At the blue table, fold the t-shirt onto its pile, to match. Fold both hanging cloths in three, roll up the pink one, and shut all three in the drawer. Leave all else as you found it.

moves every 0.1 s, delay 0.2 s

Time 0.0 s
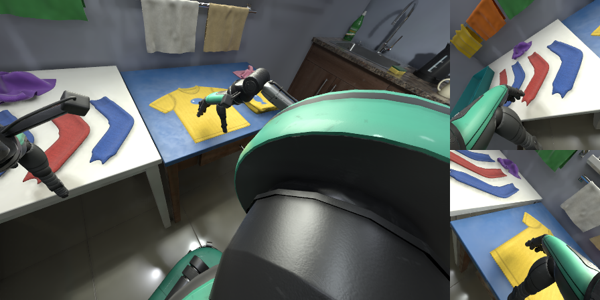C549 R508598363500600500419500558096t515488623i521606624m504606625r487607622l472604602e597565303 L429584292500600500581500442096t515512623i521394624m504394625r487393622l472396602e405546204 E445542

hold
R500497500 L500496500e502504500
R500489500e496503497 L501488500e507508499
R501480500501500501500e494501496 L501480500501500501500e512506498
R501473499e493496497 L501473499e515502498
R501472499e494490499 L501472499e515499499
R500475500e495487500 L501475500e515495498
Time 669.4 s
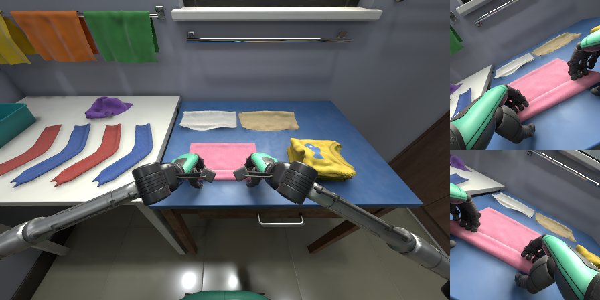C547 R520611324477596514500486599035t515522624i521572625m504572625r488572622l473575609e605584250 L482611324523596513500514401036t515479624i521428625m504428625r487428621l472426609e394576255 E500533

hold
Rm499501500 Lr500499501
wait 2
Rr500500501
Ri500499500m500500501r500501501 Lt500499500i500501500m500501500r500501500l500501500
R501501501502500500500t500506500i500495500m500496500r500495501l500494500 L500501501502499500500t500495500i500506500m500505500r500505500l500505500
R500501501505500500500t500509500m500495500l500490500 L500501501505499500500i500504500r500506500
R500501502505500500500t500504500i500495500m500495500r500495500l500496500 L501501501505500500500t500495500i500505500m500505500r500505500l501505500
R500500502503500500500t500503500i500495500m500495500r500494500l500496500 L500501502503501500500t500496500i500505500m500505500r500505500l501505500
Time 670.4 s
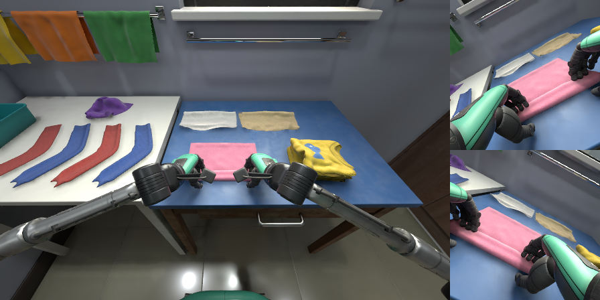C547 R520611324477596514500486599035t515522624i521571625m504571625r488573622l473575609e605584250 L482611324523596514500514401034t515478624i521429625m504429625r488428622l472426609e394576255 E500533

R500499504499500500500t500499500i500499500m501500500r500494500l500497500 L500500504499500500500t500496500
R500498506494500500500t501511497i500495498m500498499r500494500l500495500 L500498506494500500500t500499500i500501500m500501500r500505500l500505500
R500497507489500500500t500502500i500498500m500498500r500498499l500499500 L500497507489500500500t501489497i500505498m500503499r500505500l500505500e505494514
R500497507485500500500t500506499i500496499m500499500r500497500l500498500 L500497507485500500500t500498500i500501500m500501500r500500499l500499500e506492518
R500496508483500500500t501515495i500491498m500496499r500497500l500498500 L500497508482500500500t500494499i500503500m500501500r500503500l500503500
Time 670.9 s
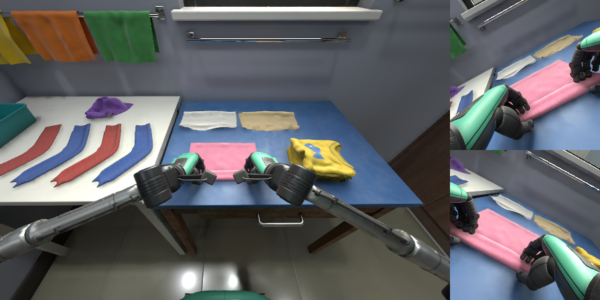C547 R520610326478596516500483599019t515530624i521564625m504565625r488563622l472564610e604584250 L482610326522596516500517401019t515471624i521436625m504437625r488437622l473435609e395577255 E500533

R500496508481500500500t503526489i499485495m500493498r500497500l500496500 L500497508481500500500t501490497i500506499m500502500r500503500
R500497508480500500500t502518492i499489496r500497500 L500497509481500500500t501487496i500508498m500504499r500504500l500504500
R500499508480500500500t501508497i500493498m500497500r500497500l500497500 L500498508480500500500t500494498i500504499r500503500l500503500
R500499506486500500500t500498502i500497500m500499501 L500498506485500500500t499500500i500501500m500501500
Rt499495503i500499501m500500501r500498500l500498500 Lt499502501i500500501r500502500l500502500
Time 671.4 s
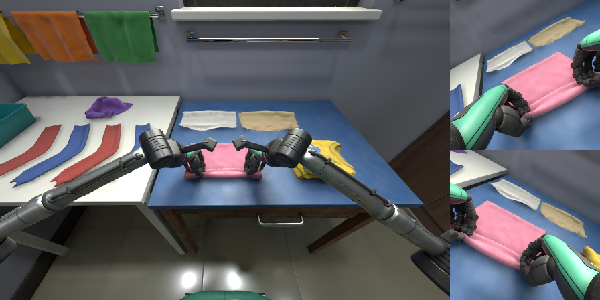C547 R521609328478597490500510600000t516545619i520558624m504559624r488559621l472561610e598583261 L482609328522597491500490400004t516460622i521442624m504440624r488442621l473440609e400574264 E500533

R500499500499500500500t499494503r500498500l500497500 Lt499503501m500499501
Rt500494503i500499500r500497500l500497500 Lt500503501i500499500l500502500
Rt500495502 Lm500500501r500501500
Rt500496502i500501501 Lt500502501
Rl500499500
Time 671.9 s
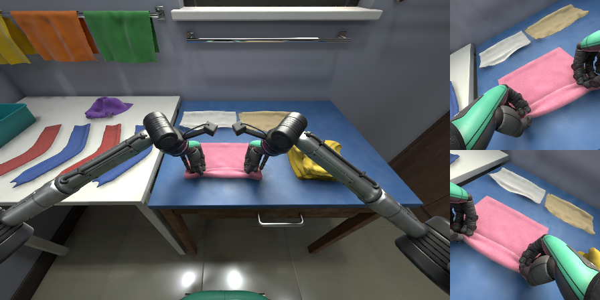C547 R521609329478594475500526597000t515541622i520555624m504557624r488555622l472556610e595582265 L482608329522594475500474403006t515463623i521443625m504441625r488445621l472443609e403573268 E500533

Rm500500501r500499500 Lt500502501
Rl500498500
R500498500501500500500t500498500i500502500m500501501r500501500l500501500 L500498500501500500500t500502500i500498501m500498500r500498501l500498500
R500494500502500500500t500493500i501508500m500507500r499509501l500507500 L500494500503500500500t500506500i500494501m500493500r500492501l499492501
R500491500504500500500t500487500i501513500m500512500r500512500l500516500 L500492500504500500500t500510500i500489500m500489500r500485500l500490500
R500491500505500500500t500488500i500513500m500512500r500515500l500515500 L500491500505500500500t500510500i500490500m500490500r500489499l500488500
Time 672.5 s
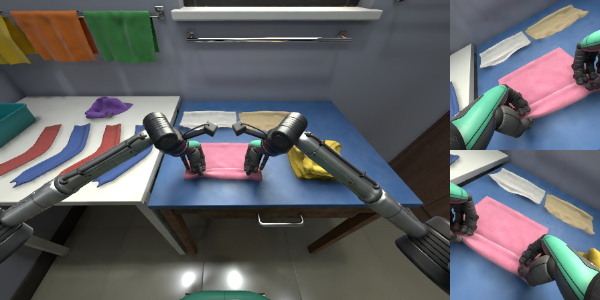C547 R521608329478594476500525597006t515536624i521557625m504558625r488554622l472555610e595582265 L482608329522594476500475403011t515467624i521441625m504441625r488445622l472443609e403573268 E500533

R500493498506500500500r500511500l500510500 L500492498506500500500r500491500
R501494497507500499500r500507500l500505499 L499494497507500501500l500493500
R502494495509500497500 L498495495508501503500i500499500r500497500
R504495492510499496500 L497495493510501504500
R504496491510499495500 L496495491510500505500
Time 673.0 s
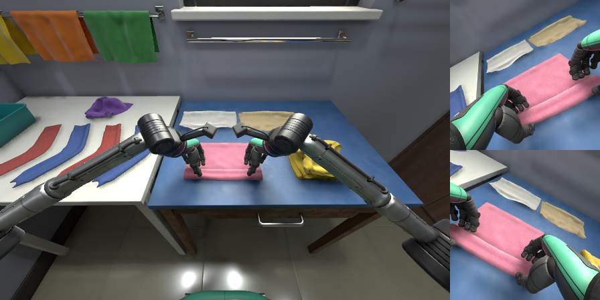C547 R521605329478596484500516599033t515523624i521571625m504571625r487571622l472572609e597581263 L482605329522596484500484401032t515477624i521430625m504430625r488430622l472429610e401573267 E500533

R505497491509500495500 L495497491509500505500
R504498492508500495500 L495499492508500505500
R505500493507500496500 L495500493508500504500
R504500493507500497500 L496500493507500504500
R505500493507500497500 L496500493507500503500
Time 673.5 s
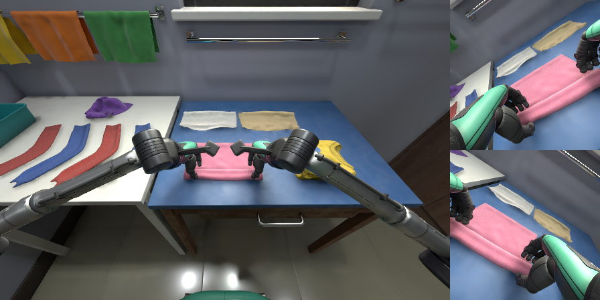C547 R523603326486599500500500600033t515523624i521571625m504571625r488572622l472573609e601581259 L479603326514599500500500400033t515478624i521429625m504430625r488429621l472427610e397572263 E500533

R505501493507500496500 L495501493506500503500
R505502494506500496500 L494502493506500503500
R504502495504500498500 L496502495504500502500
L498501498502500501500
L500500499
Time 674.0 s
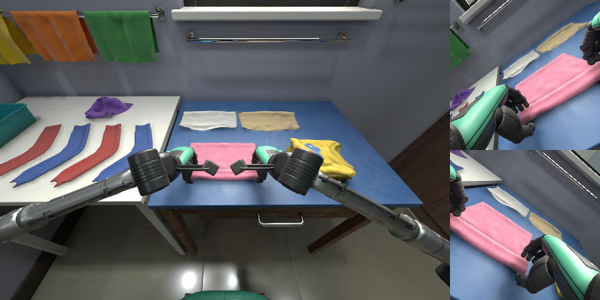C547 R526604323493599513500487599033t515523624i521571625m504571625r488572622l472573609e604581255 L476604323507599513500513401033t515478624i521429625m504430625r488429621l472427610e394572260 E500533

hold
hold
R500503499503500500500t500503500i500498500m500497500r500497500l500497500e503498498 L500503499503500500500t500497500i500503500m500503500r500503500l500503500
R500506497505500500500t500504500i500499500m500499500 L500506498505500500500t500495500i500502500m500501500
R500508496506500500500t501515497i500493499m500496499 L500508497506500500500t501485497i500507498m500503499
R500508497506500500500t500499500i501500500m499500500r500499500 L500507497506500500500t500499500i500501500m500500501
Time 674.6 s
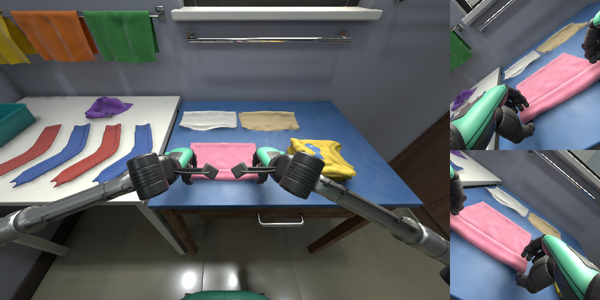C547 R526604323492599515500485599032t515523624i521571625m504571625r488571622l472573609e606580254 L476604323507599515500515401032t515477624i521430625m504430625r488429621l472427610e394572258 E500533

R501508498505500499500t501509498i500495499m500496499 L500508497505500500500t501492498i500505499m500503500
R500507498503500500500t499494502i500501501m500500501 L500507498503500500500t499506501i500498501m500500501e498500497
R500507498502500500500 L500507498502500500500e499499498
R500507499 L500506499502500500500t499506502m500499500
R500506499501500500500 L500507499t500503501
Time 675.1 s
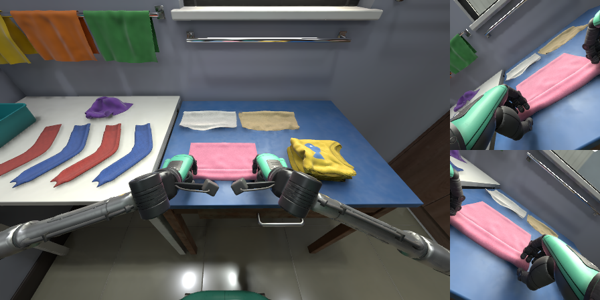C547 R526608321493597524500476597019t516532623i521566625m504567625r488569622l472570609e607581250 L476608321507597523500523403019t516468623i521435624m504433625r488431621l472430610e392574255 E500533

R500506499t500499500 L500506500501500500500
R500506499501501500500 L500506500
R500505500 L500505499
hold
R500503500
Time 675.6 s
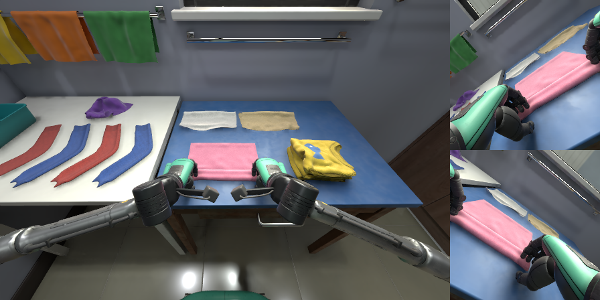C547 R526611321493596525500474597027t515526625i521568626m504568626r488569622l472570609e607582248 L476611321507596526500526403027t515474624i521433625m504432625r488431621l472430610e392574254 E500533

hold
Rm500499499
Rt501499500 Lt500502500
R500503501t500504500i500494500m500495500r500495500l500495500 L500503501t500496500i500505500m500505500r500505500l500506500
R500503502 L500503502500500500500t500497500
R500502504501500500500t500504500i500494499m500495500r500494500l501495500 L500502504i500505500m500505500r500505500l500506500
R500502504t500504500i500493499m500494499r500494500l501495500 L500502504501500500500t500497500i500505500m500505500r500505500l501507500
R500501503i500494500m500495500r500495500l500496500 L500501503i500505500m500505500r500505500l500506500
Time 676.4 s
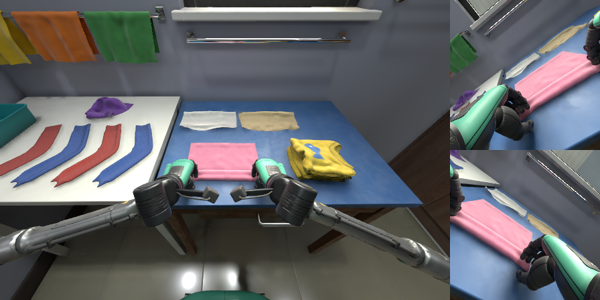C547 R526612322493596526500474597022t515528624i521565626m504566625r488566622l472568609e607582249 L476612322507596526500526403022t515471624i521434625m504434625r488434621l472433610e392574254 E500533

R500501503t500504500m500496500r500494500l500496500 L500501502t500497500i500505500m500504500r500505500l500506499
Rt500504500i500494500m500496500r500494500l500496500 L500501502t500497500i500506500m500505500r500505500l500506499
R500502502500500500500t500504500i500494499m500495500r500494500l500496500 L500502502500500500500t500497500i500506500m500505500r500505500l500506500
R500502502t500504500i500493499r500494500l500496500 L500502502t500497500i500507499m500505500r500505500l500505500
Rt500504500i500493499m500495500r500494500l500496500 Lt500496500i500507499m500505500r500505500l500505500
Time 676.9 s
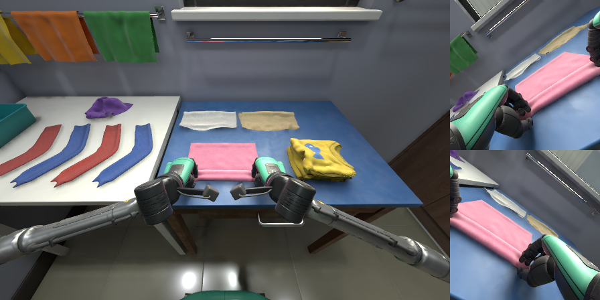C547 R526612323493596527500473596008t515535624i521557626m504558625r487556622l472560609e607582249 L476612323507596527500527404010t515467624i521442626m504442625r488442622l472444609e393575254 E500533

R500502500500499500500t500505500m500495500r500494500l500496500 Li500506499m500505500r500505500l501504500
R500502500t500505500i500494499m500495500l500496500 L500502500t499496501i500506499m500505500r500505500
Rt500506500l500496500 Lt499496501m500506500r500505500
Rt500507499m500499499l500495500 Lt500495500m500506500
R500503500t500507499 L499503500t500492499m500501499
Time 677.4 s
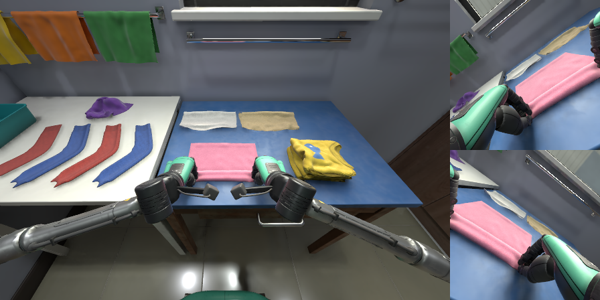C547 R526611324493596528500472596000t515539625i521550626m504554626r487547622l472554609e607582249 L476611324507596528500528404000t515462624i522450626m504448626r487450622l472451609e393575255 E500533

Rt502516494i499492497m501494498 Lt500492499
Rt504529486i497484493m501490496 Lt502484494i498509496m501506497
R500502501t506538478i496479489m501487494 Lt504471486i497516493m501510496
Rt507533480 Lt506461478i497522489m501514494
Rt507530482 Lt507464480
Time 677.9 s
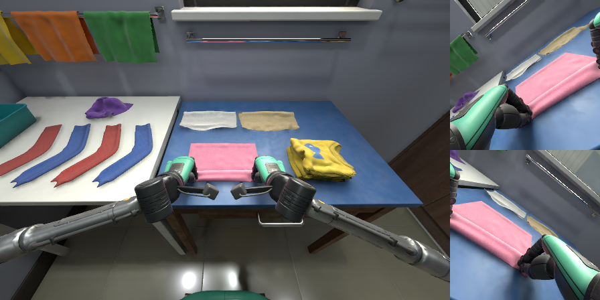C547 R526611324492596528500472596000t512546624i522548625m504551625r487546622l472549609e607582249 L476611324507596528500528404000t514457625i521451625m504450625r488453622l473451609e393575255 E500533

hold
L500503500
hold
Rm502490495
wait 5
R501500501498501500500 L500501501498500500500
R501498503497500500500 L500499503497500500500
R500496505495500500500 L499497504496499500500
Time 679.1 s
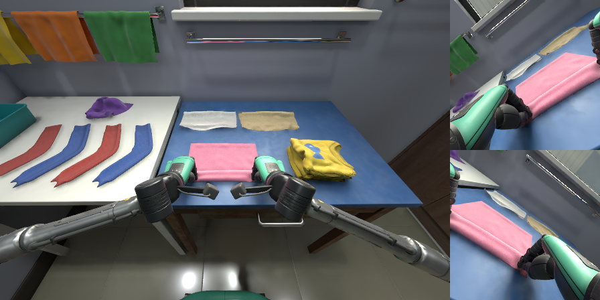C547 R526611324492596528500472596000t512550622i522545624m503551625r487546622l472549609e607582249 L476611324507596528500528404000t513452623i521453624m504451626r488454622l473451609e393575255 E500533

R500494506495500500500t507528483 L499495505495499500500
R500493505495500500500 L500493505494500500500
R500493504495500500500 L500493505495501500500
R500493504495500500500 L500493505496500500500
R500494503496500500500 L500495503496500500500
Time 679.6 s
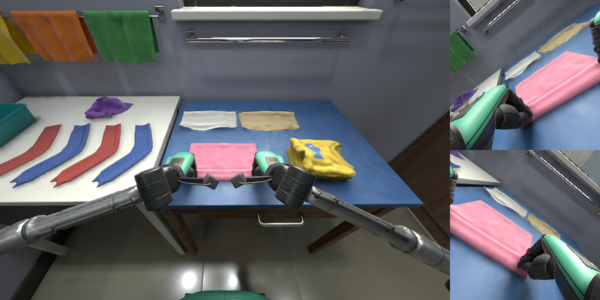C547 R526610325493597522500478598000t512550622i522545624m503552625r487546622l472549609e606582252 L476610325507597522501522402000t512452623i521454624m504450627r488454622l473451609e394574257 E500533

L501496502
hold
R500499500
hold
hold
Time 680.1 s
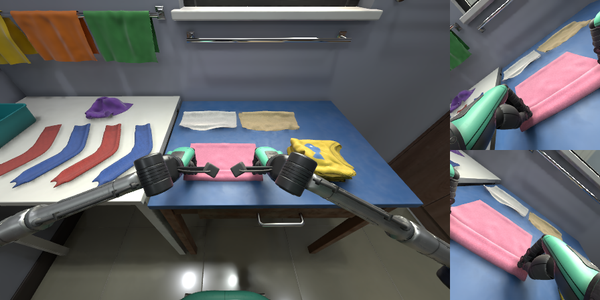C547 R526607327493599516500484599000t512550622i522545624m503552625r487546622l472549609e604581255 L476607327507599516500516401000t512452623i521454624m504450627r488454622l473451609e395573259 E500533

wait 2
Rt503501500i499501500m501497499r500504500l500504500
Rt502499500i500502501m501498499
Rt502502498i501500500m500497499
Rt503503498i500497499r500499500l500501500
Rt504514494i498489496m501493497r500497500l500497500
Rt506526486i497483492m502490495
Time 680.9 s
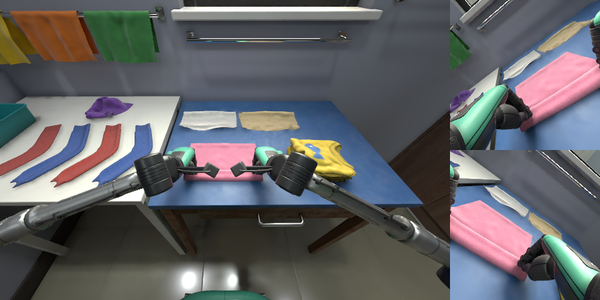C547 R526607327493599516500484599000t512548622i522547625m503552626r487550622l472552609e604581255 L476607327507599516500516401000t512452623i521453624m504450627r488454622l473451609e395573259 E500533

Rt506530483i496483491m502489494
Rt507528484i496484491
Ri497483491
hold
Rt507527483
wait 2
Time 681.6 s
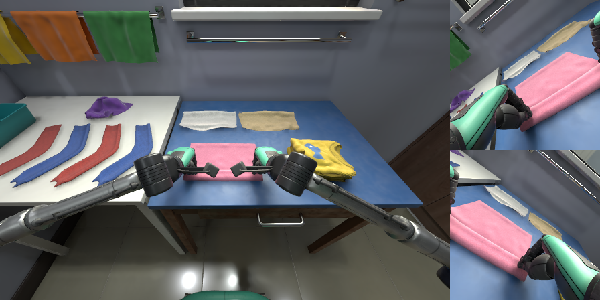C547 R526607327493599516500484599000t512551621i521544623m503553626r487547622l472549609e604581255 L476607327507599516500516401000t512452623i521453624m504450627r488454622l473451609e395573259 E500533

Ri497483491
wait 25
R500497500501500500500t507523487i498487493m501491495r500502500l500502501 L500497499501500500500t507472484i498516492m501511494r500497500l499498500
R500495500t505504497i500502500m500503499r499511501l498508501 L499494499t504492495i499501499m500495500r500492500l497491501
R500493499502500500500t503480503i501520503m500510500r499520500l499518501 L499493499502500500500t503517501i501485501m500484498r499483501l498481501
R500494499502500500500t503473504i502524502m500513500r500520500l499520500 L500494499502500500500t503525502i500478501m500482499r500482500l500480500
R500496498t503472504m500510500r501513499l502514499 Lt503523502i501481500m500489499l502486499
R500498499501500500500i499513500m501509499r501506499l501507499 L500498499501500500500i499489500m500492500r501491499l501493499
R500499498501500500500l501503499 L500499498501500500500l501497499
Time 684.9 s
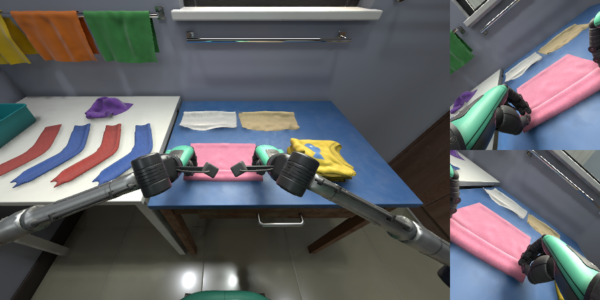C547 R526605327493598518500482598006t513539623i522558625m503562626r487565622l471566610e605581255 L476605327507598518500518402011t515465624i522441625m504437625r487438622l471434610e394572259 E500533

R500500497501500500500r500501500 L500499497501500500500
R500500496501500500500 L500500496501500500500i500499500
R500501496501500500500 L500501496
R500502497 L500502496501500500500
R500503497 L500502497
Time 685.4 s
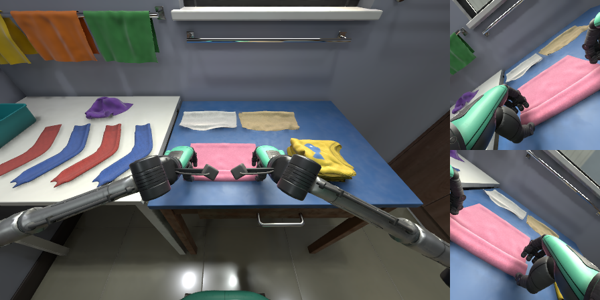C547 R526605326493598520500480598033t515523624i521571625m504571625r488571621l472573609e605581254 L476604326507598520500520402033t515477624i521430625m504429625r488429621l472427609e394572258 E500533

R500502497501500500500 L500502497
R500502497e503498500 L500503498
R500503498e502498500 L500504498e499499500
R500504499 L500504499e499498500
R500505500 L500504500
